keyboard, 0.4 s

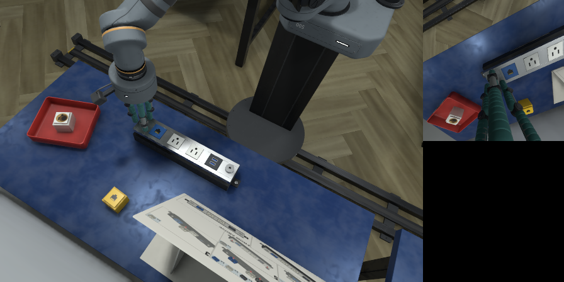R -138 674 433, -1 100 -1, 98 1 -21, 31. Camera 751, 7 87 48, 100 -8 0

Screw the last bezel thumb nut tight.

> i1 q51
